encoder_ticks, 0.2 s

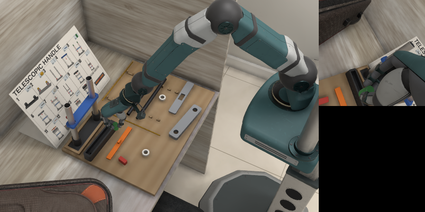R joints -34 43 104 -1 -1, 540 340 214, -3 -3 -100, 82 57 -4, 11, tips 15 32 124, 21 56 125, 4 59 125. Torso joints 745. Base. Camera -82 989 1456, 34 -51 -79, -83 -56 1
1662,2533,3232,2032,2038,11,15,32,124,21,56,125,4,59,125,745,0,0,2048

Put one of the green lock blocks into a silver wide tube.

1678,2535,3126,2145,2038,0,16,39,123,21,52,124,4,56,124,745,0,0,2048
